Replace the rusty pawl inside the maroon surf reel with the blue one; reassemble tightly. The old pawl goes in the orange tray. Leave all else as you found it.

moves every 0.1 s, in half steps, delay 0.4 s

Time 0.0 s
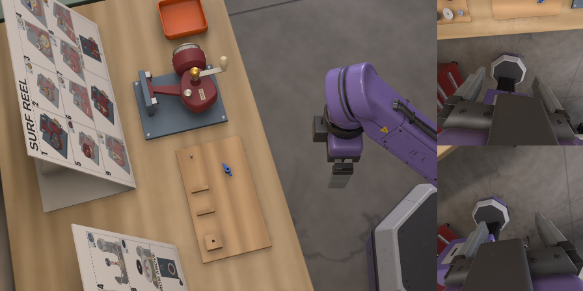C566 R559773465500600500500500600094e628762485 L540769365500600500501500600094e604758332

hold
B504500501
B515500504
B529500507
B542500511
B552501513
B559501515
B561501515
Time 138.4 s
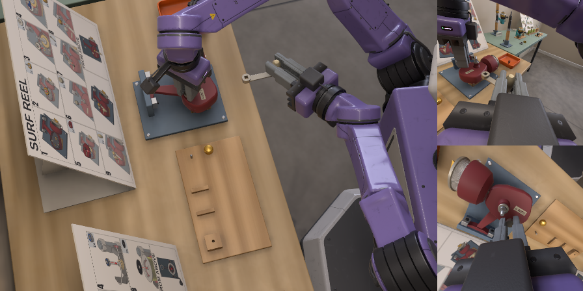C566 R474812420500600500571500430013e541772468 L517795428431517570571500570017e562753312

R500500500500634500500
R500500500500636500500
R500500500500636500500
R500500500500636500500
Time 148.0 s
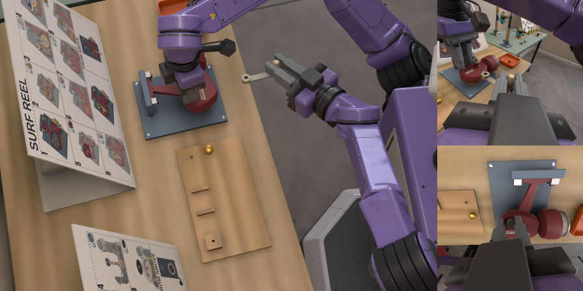C566 R474812420500600500460500592021e540774470 L517795428431517570571500570017e562753312

R500498500500366502500
R500500500500364502500
R500500500502364500500
R500500500502364500500
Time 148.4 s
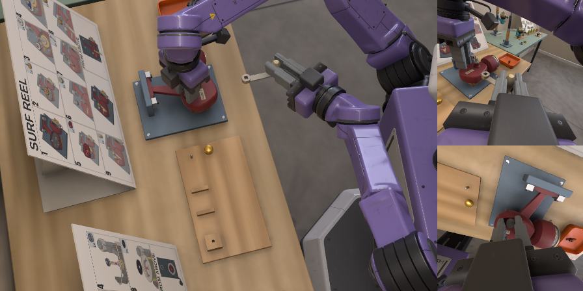C566 R474812420500600499418500558021e540774469 L516795428431517570571500570017e562753312

R500500498500364500500
R500500498500364500500
R500500500500364500500
R500500500500366500500
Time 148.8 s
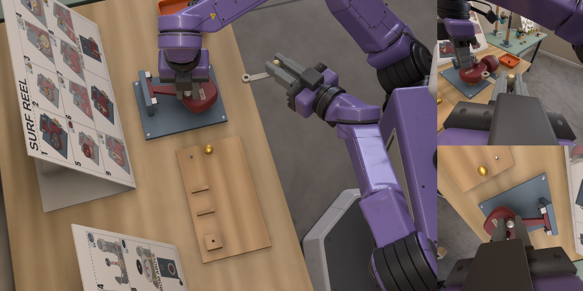C566 R474812420500600500402500478021e540773469 L517795428431517570571500570017e562753312

R502498500500366500500
R502498500500364502500
R500498500500364502500
R500500500500364500500
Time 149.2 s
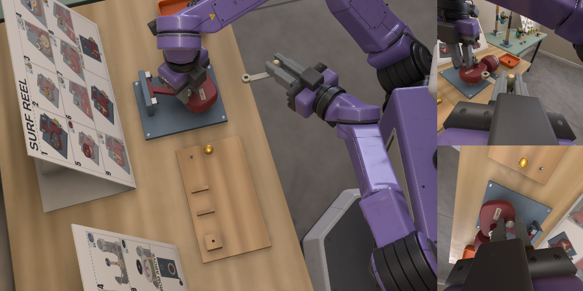C566 R474812420500600500442500419021e541772468 L517795428431517570571500570017e562753312

R500500500500364500500
R500500500500364500500
R500500500500364500500
R500500500500366500500
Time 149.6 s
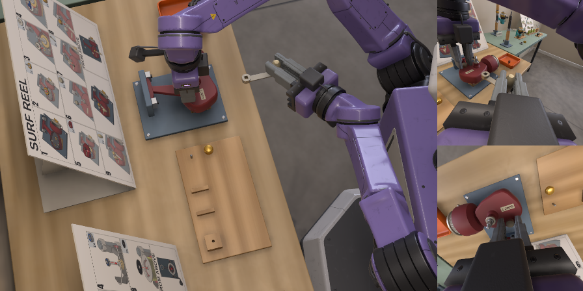C566 R474812420500600500531500405021e541772468 L517795428431517570571500570017e562753312

R500500500500366500500
R500500500500364500500
R500500500500364500500
R500500500500364500500
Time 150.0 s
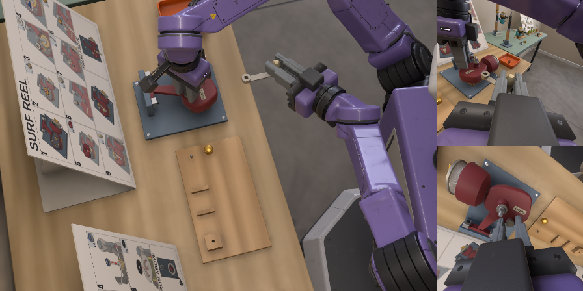C566 R474812420500600500591500459021e541771468 L517795428431517570571500570017e562753312

R500500500500366500500
R500500500500364500500
R500498500500390500500
R500498500500434500500
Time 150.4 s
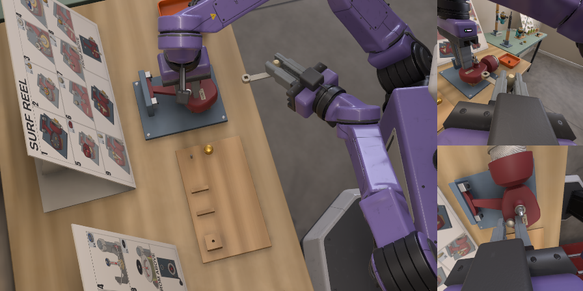C566 R474812420500600500592500540021e541771468 L517795428431517570571500570017e562753312

hold
hold
hold
R502500500500500500479
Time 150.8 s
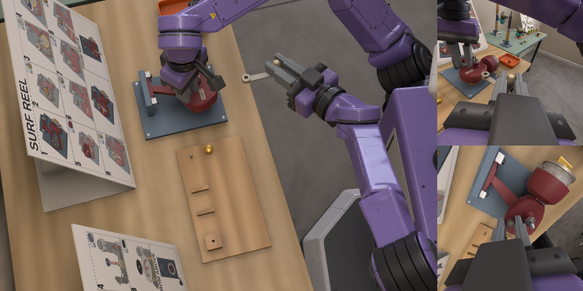C566 R474812420500600500546500589021e542771468 L517795428431517570571500570017e562753312

hold
hold
hold
R500500498500508500500
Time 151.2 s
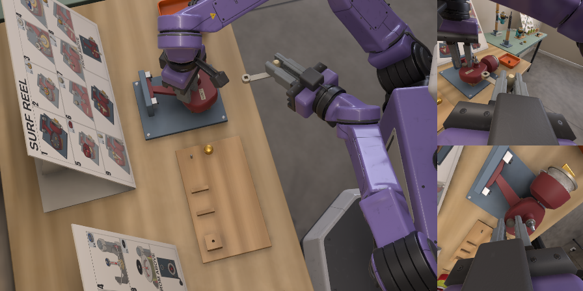C566 R474812420500600500544500590015e542771468 L517795428431517570571500570017e562753312

R500500498500544500500
R500500498500586500500
R500500498500616500500
R500500498500626500500
R500500498500628500500
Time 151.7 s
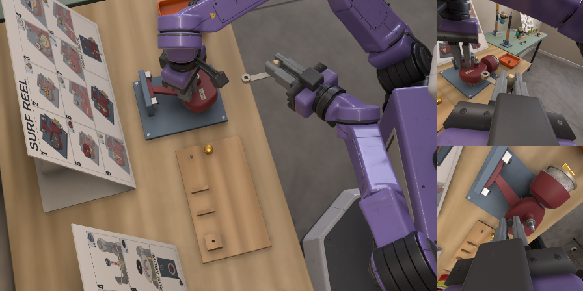C566 R474812420500600500551500586014e542771468 L517795428431517570571500570017e562753312

R500500498500630500500
R500500498500630500500
R500500498500630500500
R500500498500630500500
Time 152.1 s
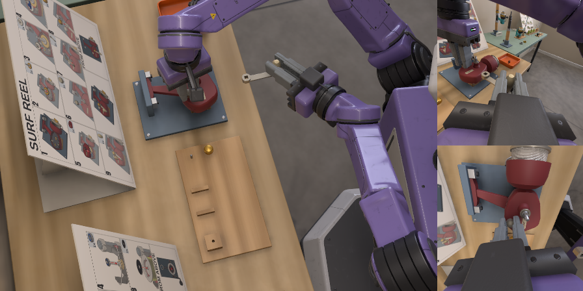C566 R474812420500600500595500530014e541771468 L517795428431517570571500570017e562753312

R500500498500630500500
R500500498500630500500
R500500498500628500500
R500500498500628500500
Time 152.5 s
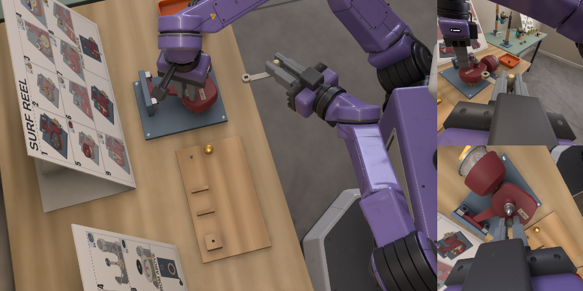C566 R474812420500600500592500461014e541771468 L517795428431517570571500570017e562753312

R500500498500630500500
R500500498500630500500
R500500498500622500500
R500500498500586500500
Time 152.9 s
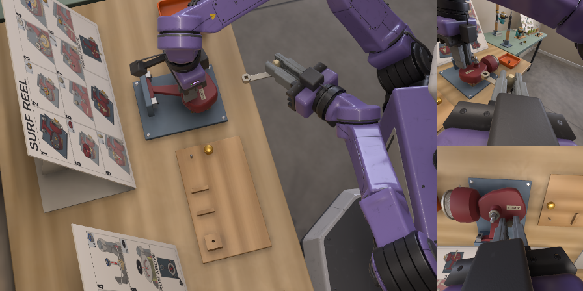C566 R474812420500600500528500404014e541772468 L517795428431517570571500570017e562753312

hold
hold
hold
hold
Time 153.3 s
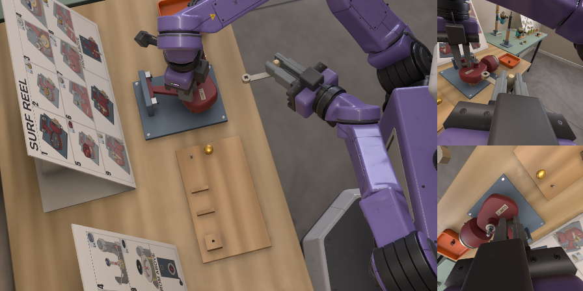C566 R474812420500600500457500410014e541772468 L517795428431517570571500570017e562753312

R500500500500522500500
R500500500500542500500
R500500500500558500500
R500500500500562500500
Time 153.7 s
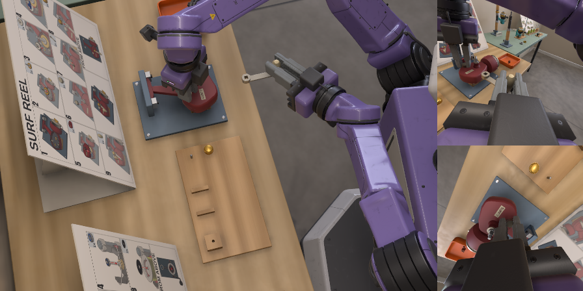C566 R474812420500600500452500412014e541772468 L517795428431517570571500570017e562753312

R500500500500562500500
R500500500500562500500
R500500500500562500500
R500500500500562500500
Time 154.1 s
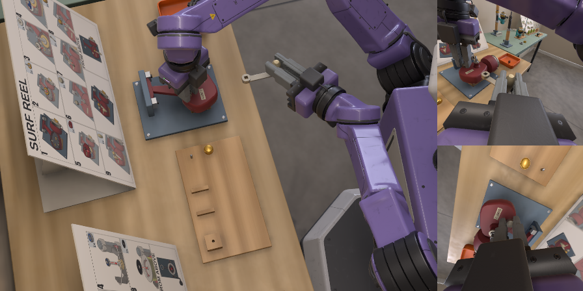C566 R474812420500600500428500430014e541772469 L517795428431517570571500570017e562753312

R500500500500562500500
R500500500500562500500
R500500500500564500500
R500500500500560500500
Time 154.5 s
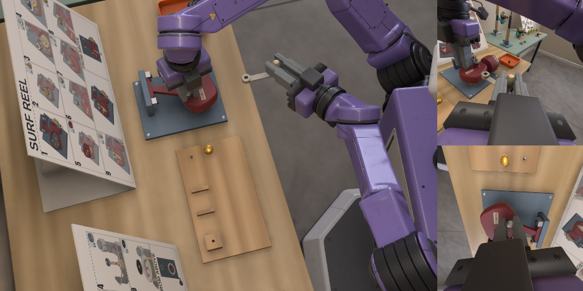C566 R474812420500600500408500462014e540773469 L517795428431517570571500570017e562753312

R500500500500542500500
R500500500500522500500
hold
hold
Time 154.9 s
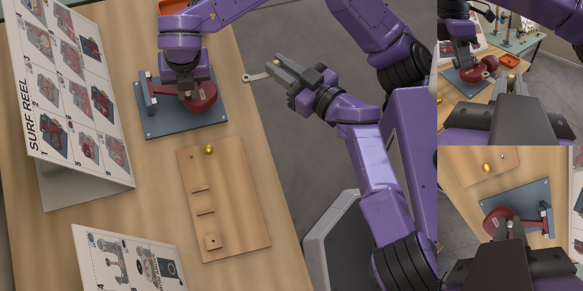C566 R474812420500600500400500498014e540773469 L517795428431517570571500570017e562753312

hold
R500500500500502500515
R500500500500502500507
hold
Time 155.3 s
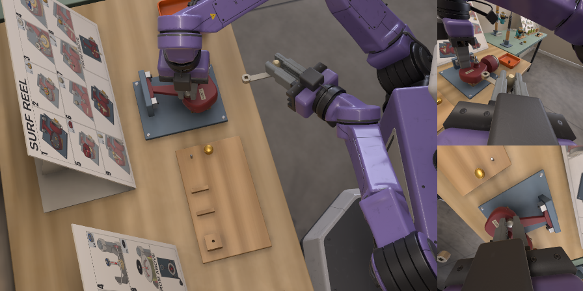C566 R474812420500600500400500507014e540773469 L517795428431517570571500570017e562753312

hold
R500490498
R500474498
R502452498500496500509
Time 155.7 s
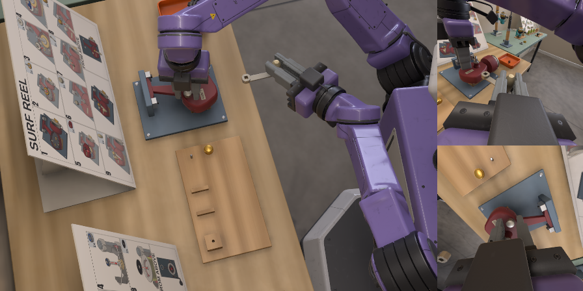C566 R474812420500600500400500508021e540773469 L517795428431517570571500570017e562753312

R504430494500490500500
R509438483500468500500
R514472465500434500500
R519506451500406500500
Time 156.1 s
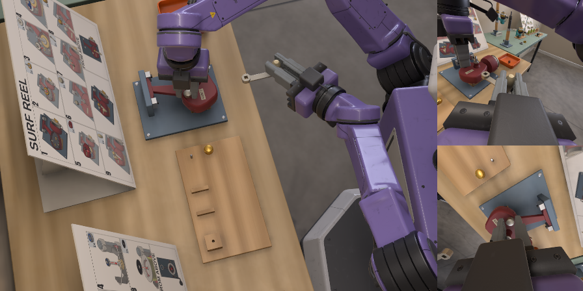C566 R474809420500600500400500508029e541772468 L516795428431517570571500570017e562753312

R522526444500392500500
R522532444500388500500
R522534446500386500500
R520538448500386500500
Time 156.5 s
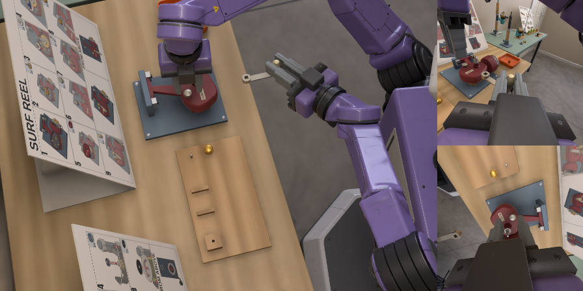C566 R476802415500600500403500474030e541768463 L517795428431517570571500570017e562753312

R521542450500388500500
R519544455498390500500
R519544457498394500500
R516538465498410500500
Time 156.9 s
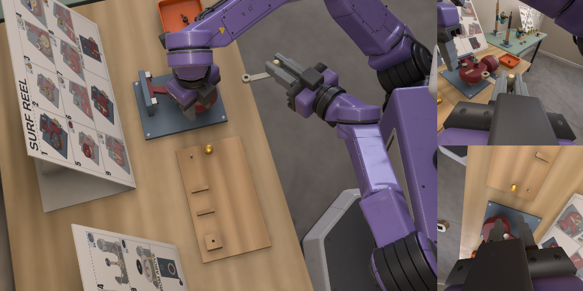C566 R480808405500600500443501418030e539769462 L517795428431517570571500570017e562753312

R510530473500432500500
R507518483500456500500
hold
R502502498
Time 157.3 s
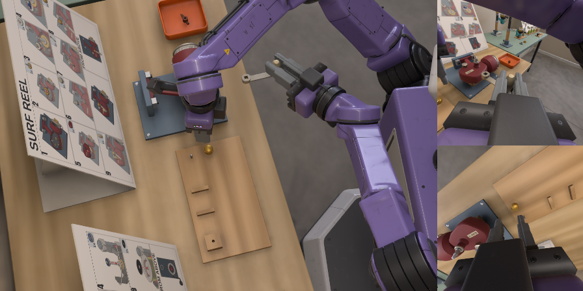C566 R483816397500600500504500400030e537771461 L517795428431517570571500570017e562753312

hold
hold
R500516500
R500532500498500500500
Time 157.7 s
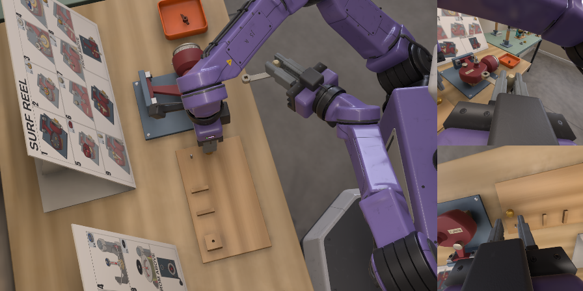C566 R484818395500600501523500403030e536772460 L517795428431517570571500570017e562753312

R500542500
R500542502
R500536500500500502500
R502532500
R502520500
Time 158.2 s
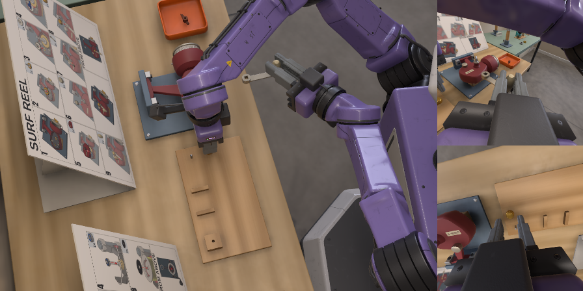C566 R484821395500600500523500403030e535774462 L517795428431517570571500570017e562753312

R500510500
hold
hold
hold
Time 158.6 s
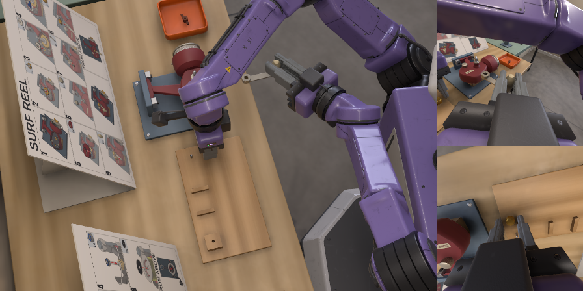C566 R484828396500600500523500403030e534776463 L517795428431517570571500570017e562753312

R502500500500500500470
hold
hold
hold
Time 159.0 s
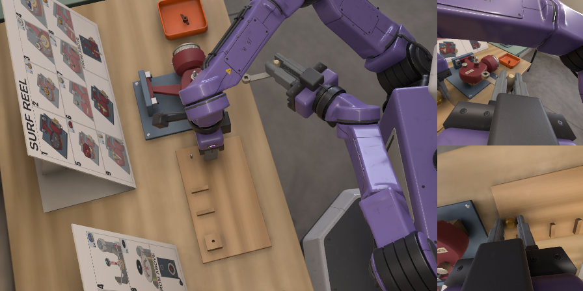C566 R484829396500600500523500403030e534777463 L517795428431517570571500570017e562753312

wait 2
R500482500
R498462500
R498434502
R498416506500494500500
R495414514500466500500
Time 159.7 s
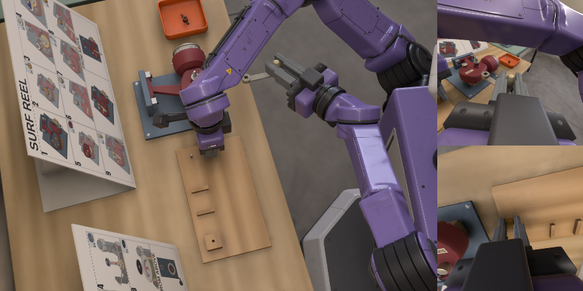C566 R484829396500600500523500403017e534776463 L517795428431517570571500570017e562753312

R494422523500434500500
R490434533502406500500
R487440539502394500500
R487444543500388500500
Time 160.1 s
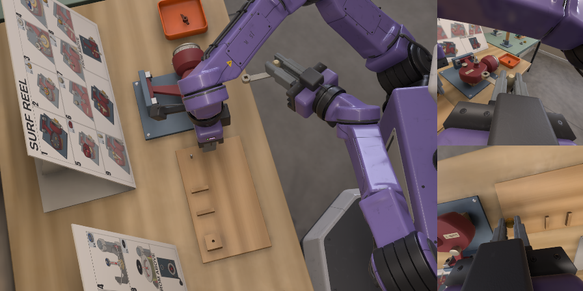C566 R484817396500600499525500403017e537771461 L517795428431517570571500570017e562753312

R487448545500386500500
R487454549500384500500
R489464551502386500500 L498500500
R492474553502386500500 L484500503
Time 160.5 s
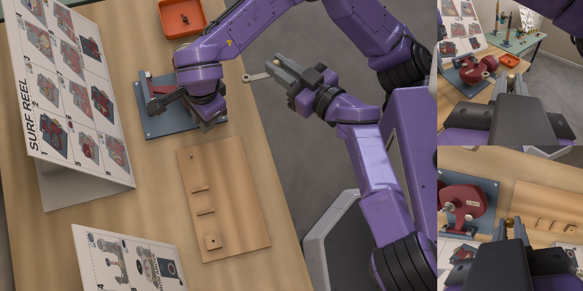C566 R482805402500600500573500431017e540767460 L517795428431517570571500570017e562753312

R492482553500386500500 L466500508500498500500
R492490555500386500500 L439500518500496500500
R494496557500386500500 L413500524500494500500
R496500556500390500500 L400502529500494500500
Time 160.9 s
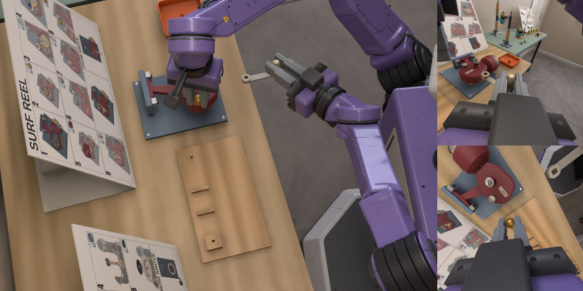C566 R480797411500600500600500494017e543765461 L516795428431517570571500570017e562753312

R496500554500398500500 L399500525500494500500
R497500542502418500500 L419500522500494502500
R498500530502440500500 L441500514
R499498516502466500500 L468500506
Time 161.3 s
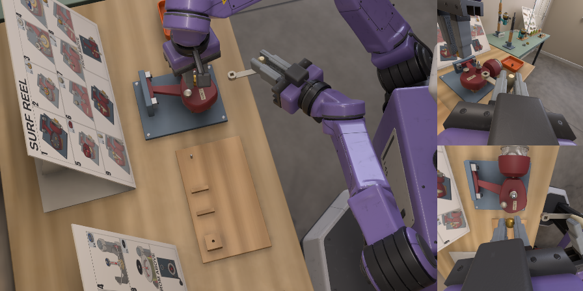C566 R479796419500600500585500553017e545765464 L507795431429518569570500572017e558756315

R500498506 L486498501
hold
hold
hold
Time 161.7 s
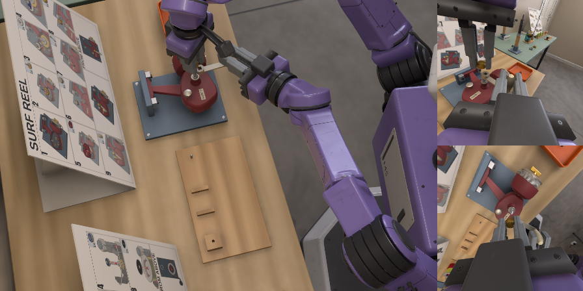C566 R478796428500600500543500590017e547765468 L491796435427518566567500574017e552761321

hold
R500504500 L500504500
R500506500 L500508500
R500508500 L500512500
R500508500 L500512500
R500508500 L502510500
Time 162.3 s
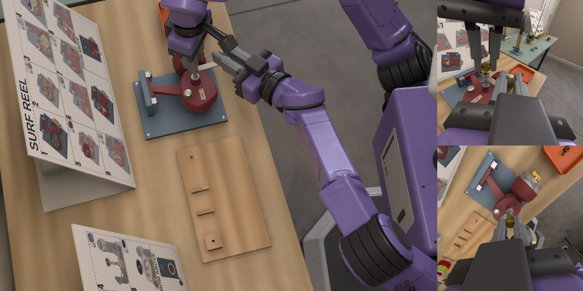C566 R478796428500600500540499591017e547765468 L490795435427517566567500574017e552761322

R502508500 L502508500
R502508500
R500508500 L500504500
R500508498
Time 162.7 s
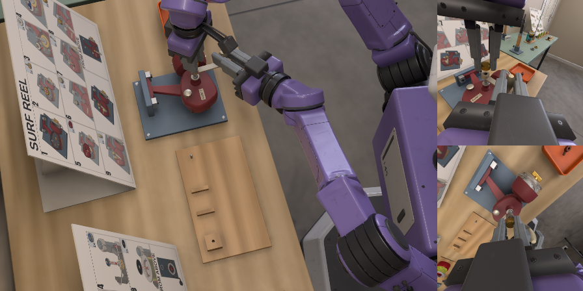C566 R478797428501600500540499591017e547766468 L490797435427517566567500574017e551762322

R500508498 L500504500
R500508498 L500506500
R500508500 L500508500
R500508500 L500508500e502498504
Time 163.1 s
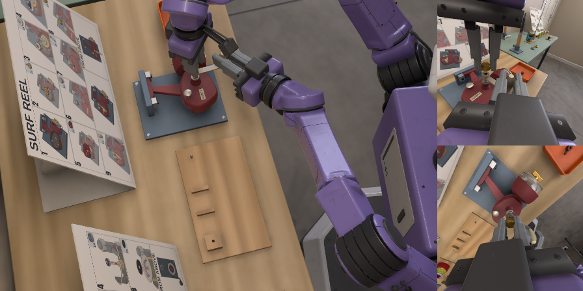C566 R478799428500600500540499591017e547767469 L490798435427517566567500574017e551762322

R500508500 L500508500
R502508500 L502508500
R502508500
L500504498
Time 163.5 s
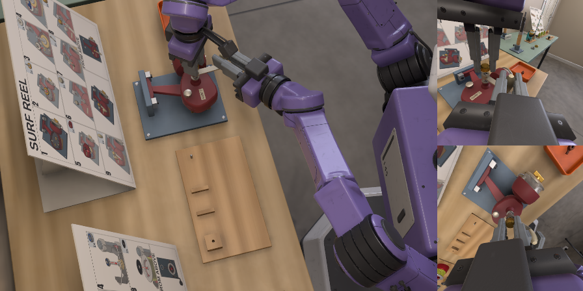C566 R478800428501600500540499591017e547767470 L490799435427517566567500574017e550763322

hold
R500500500
L500500500
hold
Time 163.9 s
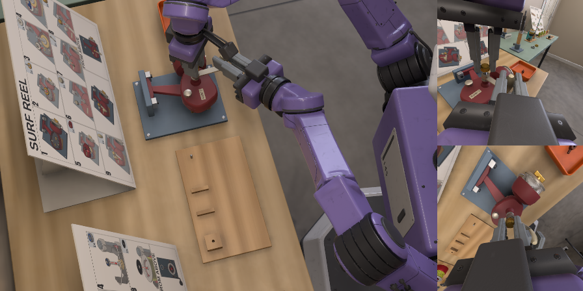C566 R478802428500600500540499591017e547768471 L490801435427517566567500574017e550762322

R500500500
R500502500
R500504500
R500506500
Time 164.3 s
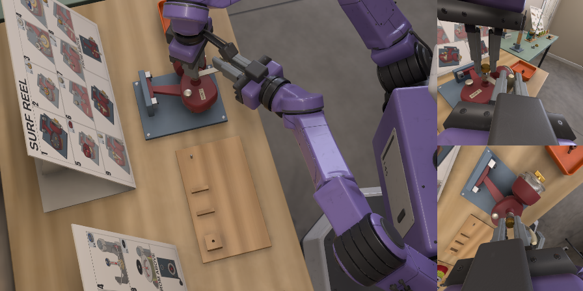C566 R478802428501600500540499591017e547768471 L490801435427517566567500574017e550763322

R500506500
hold
R500504498
hold
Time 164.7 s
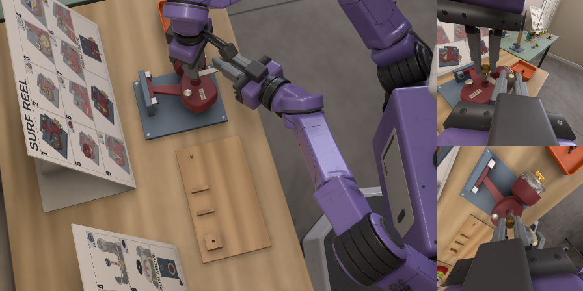C566 R478803428501600500540499591017e547768471 L490801435427517566567500574017e550763322

R502504500
R502504500
hold
R500502500
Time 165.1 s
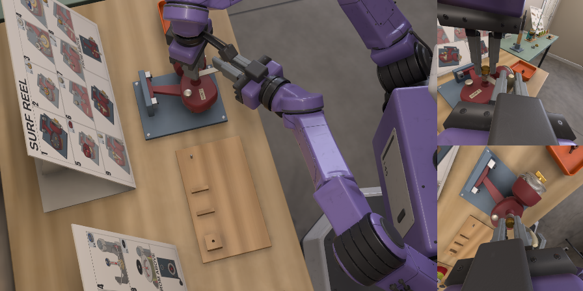C566 R478804428501600500540499591017e547768471 L490801435427517566567500574017e550763322

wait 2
R500502500500544500500
R500502500500588500500
R500502500500620500500
R500502500500628500500
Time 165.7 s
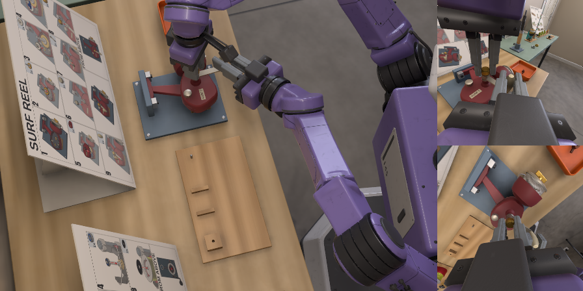C566 R478804428500600500540500591017e547769472 L490801435427517566567500574017e550763322

R500502500500630500500
R500502500500630500500
R500502500500630500500
R500502500500630500500
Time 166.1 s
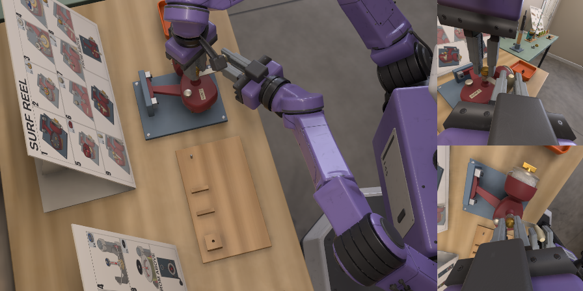C566 R478804428500600500580500560017e546769472 L490801435427517566567500574017e550763322

R500502500500630500500
R500502500500630500500
R500502500500628500500
R500502500500628500500
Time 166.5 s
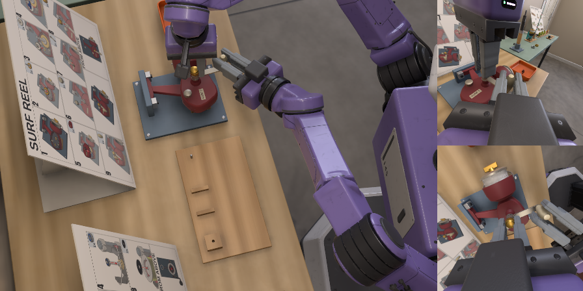C566 R478804428500600500599500485017e546770472 L490801435427517566567500574017e550763322

R500502500500628500500
R500502500500630498500
R500502500500630498500
R500502500500630498500
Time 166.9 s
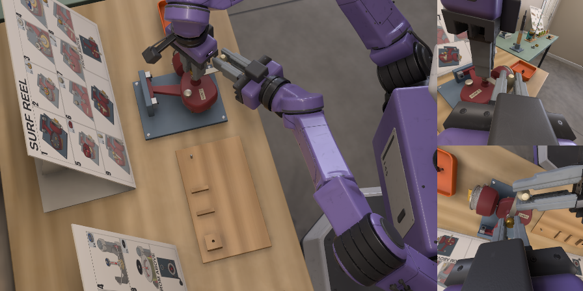C566 R478804428500600500558500419017e546770473 L490801435427517566567500574017e550763322

R502502500500630500500
R502502500500630500500
R502502500500628500500
R500502500500628498500
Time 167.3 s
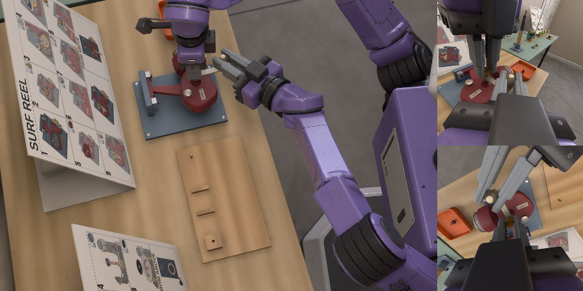C566 R478804428500600500483500402017e545771473 L490801435427517566567500574017e550763322

R500502500500630498500
R500502500500630498500e492514505
R500502500500630500500
R500502500500630500500
